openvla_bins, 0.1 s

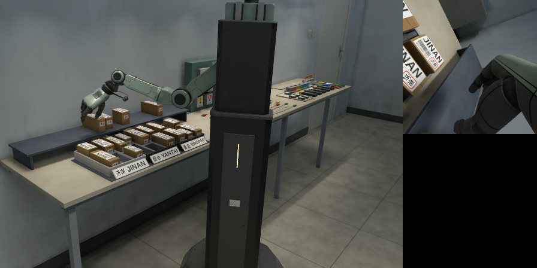R -577 -84 1860, -42 69 58, -63 24 -74, 40, tips 19 16 149, 19 96 150, 8 53 87, -13 49 78. Base. Camera 666, 3 -94 -34

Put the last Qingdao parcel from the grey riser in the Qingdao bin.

127 114 141 130 127 131 86 128 128 128 128 128 128 128 128 128 128 128 128 128 128 128
